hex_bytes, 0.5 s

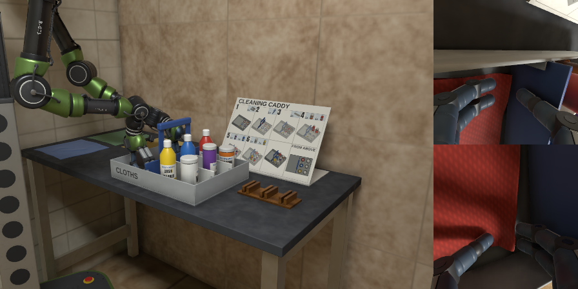R -264 454 1268, 29 93 -24, 72 -37 -59, 29, tips 0 -25 146, 12 21 147, -12 21 146. L -119 445 1418, 45 82 -36, 63 -57 -52, 27, tips 0 22 146, 12 -21 147, -12 -21 146. Base. Camera 489, 0 26 96, 100 0 0

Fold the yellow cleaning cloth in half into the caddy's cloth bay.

80F83750E8B77EF7F8C918008427F580080080080080080080F8C551D93B7F97DECA5800800800800800800800800800800800800
